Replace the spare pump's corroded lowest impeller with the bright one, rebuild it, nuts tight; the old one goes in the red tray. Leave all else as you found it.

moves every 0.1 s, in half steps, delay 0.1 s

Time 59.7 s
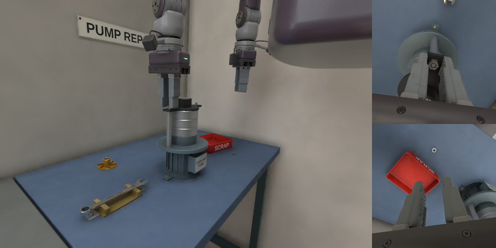C513 R548512424499600500505500400026e556385417 L488520377500600500422500563020e503398355

L502498499500620500500
L502498499500620500500
L501498497502620499500
L501498497502620499500
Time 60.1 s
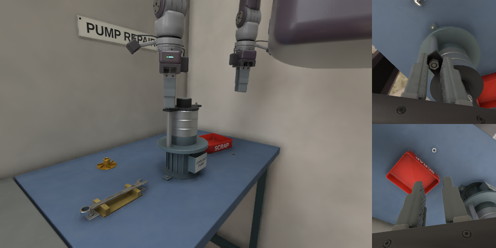C513 R548512424499600500505500400026e556385417 L488520377500600500501500600020e503398355

L501500497500612500500
L502500499501570502500
L502498499500526500500
L501498497500504500500
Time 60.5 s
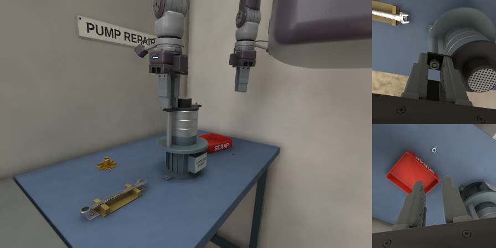C513 R548512424499600500505500400026e556385417 L488520377500600500561500579020e503399355

L501498497
L501498497502498499488
L502498499500494500500
L501498497500482500500
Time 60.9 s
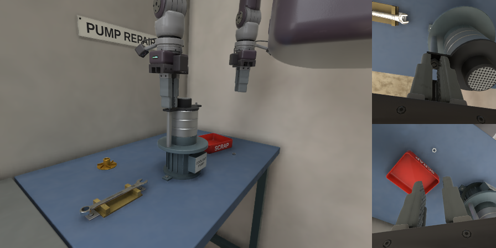C513 R548512424499600500505500400026e556385417 L489520377500600500561500579012e503398355

L501498497500442500500
L501498497500402500500
L501498497500384500500
L501498497500382500500
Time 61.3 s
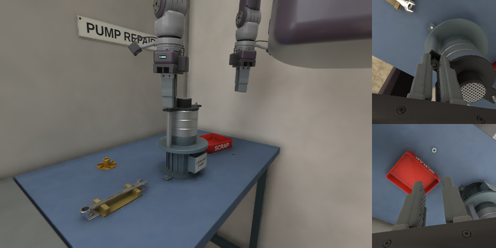C513 R548512424499600500505500400026e556385417 L489520377500600500514500599012e503398355

L501498497500382500500
L501498497498382501500
L501498497498382501500
L501498497500382500500
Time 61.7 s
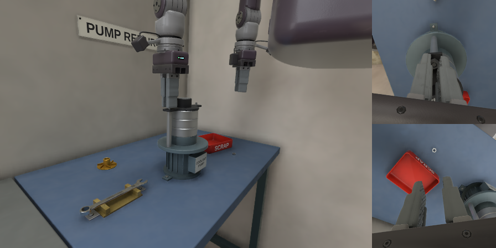C513 R548512424499600500505500400026e556385417 L489520377500600501432499573012e504398355

L501498497499382498500
L501498497499380498500
L501498497500380500500
L501498497500380500500
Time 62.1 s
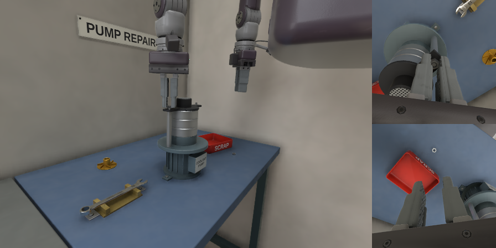C513 R548512424499600500505500400026e556385417 L489520377500600501400500494011e504398355

L501498497499382498500
L501498497499382498500
L501498497500382500500
L501498497500380500500
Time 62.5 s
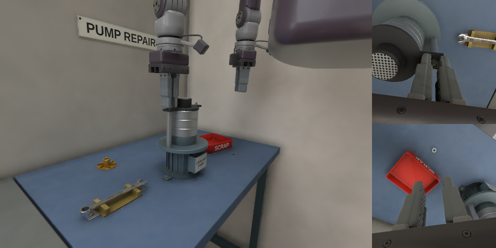C513 R548512424499600500505500400026e556385417 L488520377500600500442500419011e504398355

L501498497500382500500
L501498497500382500500
L501498497500382500500
L501498497500380500500
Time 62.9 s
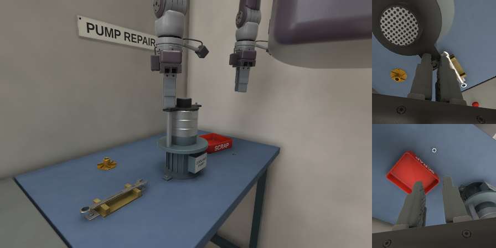C513 R548512424499600500505500400026e556385417 L488520377500600500526500403011e504398355

L501498497500382500500
L501498497500382500500
L501498497500382500500
L501498497500388500500
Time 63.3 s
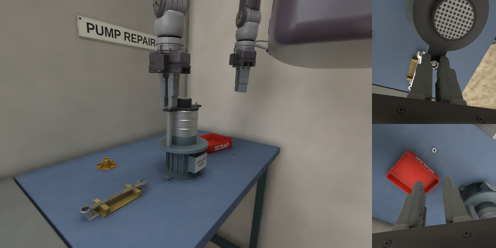C513 R548512424499600500505500400026e556385417 L489520377500600501591500459011e504398355

L501498497498430501500
hold
L501498497500496500500
hold
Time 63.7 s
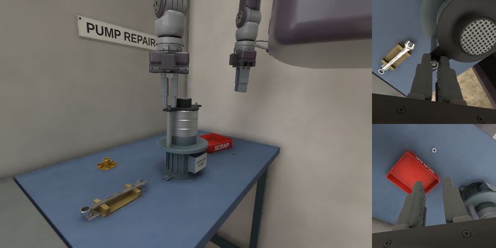C513 R548512424499600500505500400026e556385417 L489520377500600500600500500011e504398355

hold
L501498497500550500510
L501498497500600500509
L501498497500618500500
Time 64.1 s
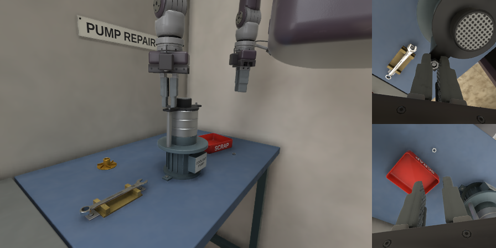C513 R548512424499600500505500400026e556385417 L489520377500600500597500476022e504398355

L501500497500620500500e494498506
L501500497500620500500
L500500500502620499500
L500498500502620499500
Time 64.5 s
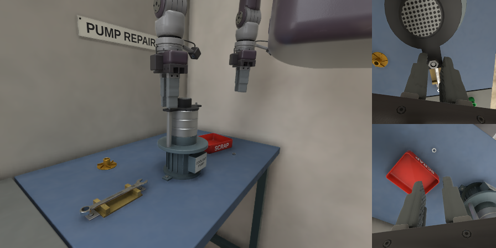C513 R548512424499600500505500400026e556385417 L488520377500600500542500409020e503398355

L501498497500620500500
L502498496500620500500
L502498499500620500500
L502498499500620500500
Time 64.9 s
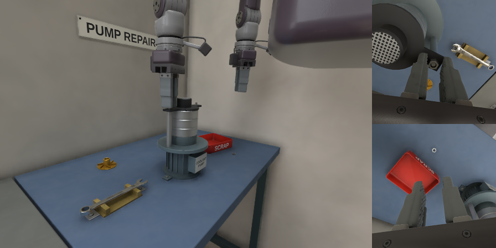C513 R548512424499600500505500400026e556385417 L489520377500600500456500410020e503398355

L501498497500620500500
L501498497502620499500
L501500497502620499500
L501500497500620500500
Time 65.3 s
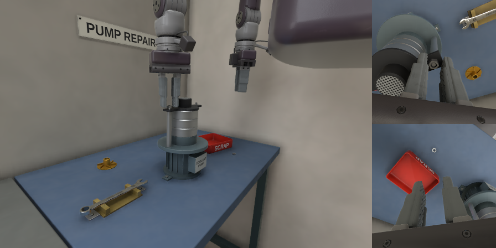C513 R548512424499600500505500400026e556385417 L488520377500600501402500479020e503398355

L501498497500620500500
L502498499501620502500
L502498499501620502500
L501498497500620500500
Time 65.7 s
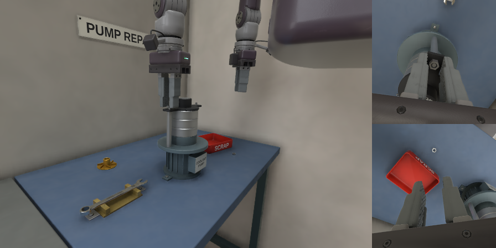C513 R548512424499600500505500400026e556385417 L489520377500600500422500563020e503398355

L499498498500620500500
L499498498502620499500
L502498499502620499500
L502500499500620500500
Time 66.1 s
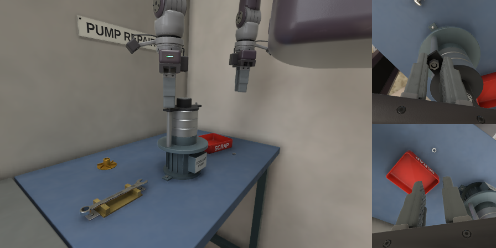C513 R548512424499600500505500400026e556385417 L488520377500600500501500600020e503398355

L501500497500612500500
L502498496500570500500
L501498497502526499500
hold
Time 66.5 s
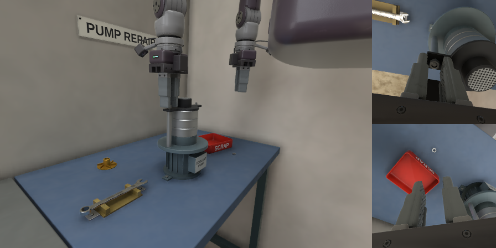C513 R548512424499600500505500400026e556385417 L489520377500600500561500579020e503398355

hold
L502498499501494502488
L503498498499480503500
L502498496498442501500
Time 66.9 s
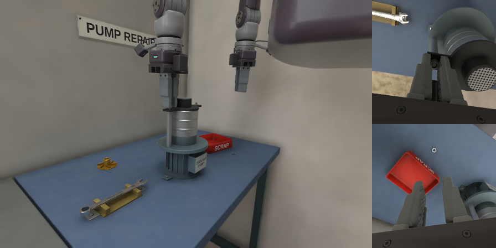C513 R548512424499600500505500400026e556385417 L488520377500600501559500581011e503398355

L502498496500404500500
L502498496500384500500
L502498496500380500500
L502498496500380500500
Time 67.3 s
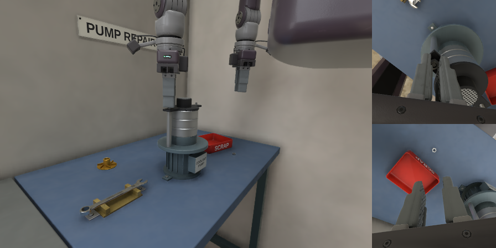C513 R548512424499600500505500400026e556385417 L488520377500600500492500600011e504398355

L501498497499382498500
L501498497499382498500
L501498497500382500500
L501498497500380500500
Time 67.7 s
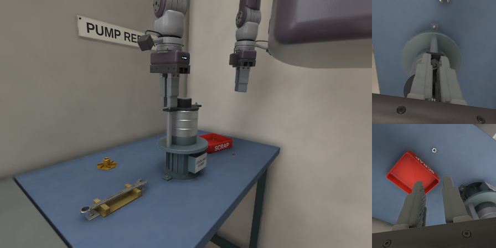C513 R548511424499600500505500400026e556385417 L488520377500600500418500557011e503398355

L501498497500380500500
L501498497500382500500
L501498497500382500500
L501498497499382498500
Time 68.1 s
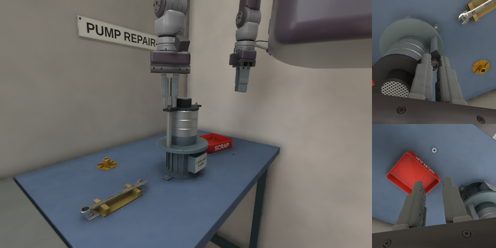C513 R548512424499600500505500400026e556385417 L489520377500600501404500472011e504398355

L501498497499382498500
L501498497500380500500
L501498497500380500500
L501498497500382500500
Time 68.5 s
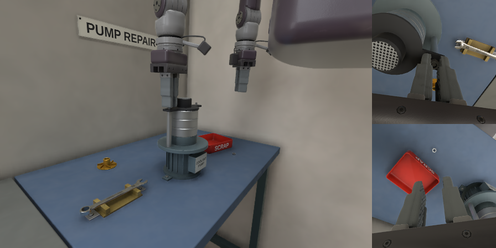C513 R548512424499600500505500400026e556385417 L489520377500600501461501408011e504398355

L501498497498382501500
L501498497500382500500
L501498497500382500500
L501498497500380500500
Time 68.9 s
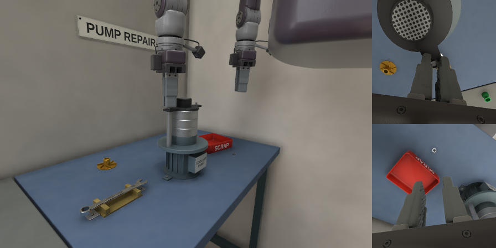C513 R548512424499600500505500400026e556385417 L489520377500600501546501411011e504398355

L501498497500380500500
L501498497500382500500
L501498497500390500500
L501498497500430500500
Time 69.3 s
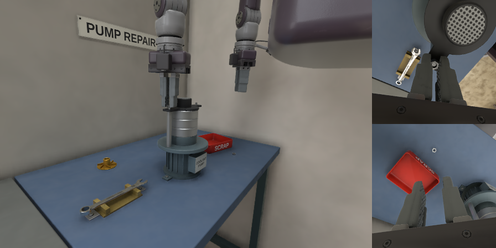C513 R548512424499600500505500400026e556385417 L489520377500600500598500480011e504398355

L501498497500474500500
hold
hold
L501498497500550500509
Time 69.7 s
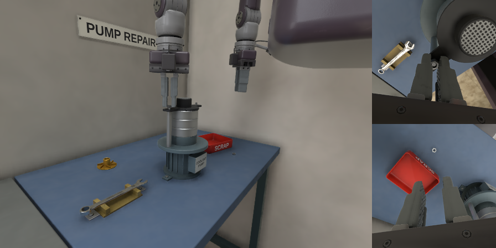C513 R548512424499600500505500400026e556385417 L489520377500600501600500501011e504398355

L500498496500598500500
L501498497500618500500
L501498497500620500500
L502498499500620500500
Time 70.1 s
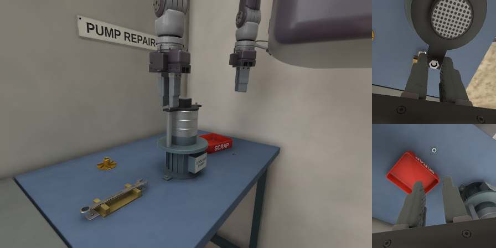C513 R548512424499600500505500400026e556385417 L488520377500600500578501437020e504398355

L501500497500620500500
L501500497500620500500
L501498497499620498500
L502498499499620498500
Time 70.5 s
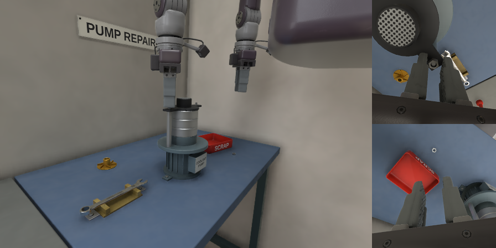C513 R548512424499600500505500400026e556385417 L488520377500600500499500400020e504398355

L502498499500620500500
L501498497502620499500
L501498497502620499500
L501500497500620500500
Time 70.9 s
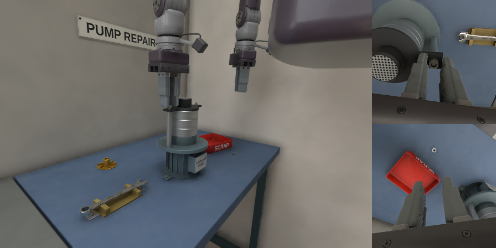C513 R548512424499600500505500400026e556385417 L488519377500600500421500438020e504398354

L501500497500620500500
L502498499500620500500e497498506
L502498499500620500500
L501498497500620500500
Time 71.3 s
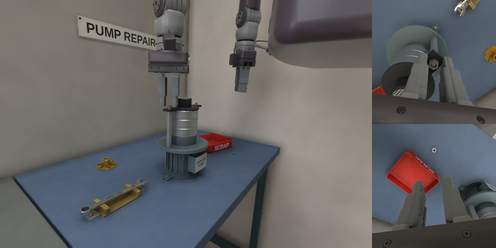C513 R548512424499600500505500400026e556385417 L488519377500600500403500523020e503398355

L501498497502620499500
L501498497502620499500
L501500497503620501500
L502498499501620502500
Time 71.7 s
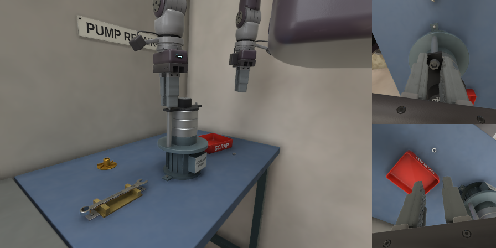C513 R548512424499600500505500400026e556385417 L488520377500600500457500590020e503398355

L502498499500620500500
L502498499500622500500
L501498497502612499500
L501498497502570499500
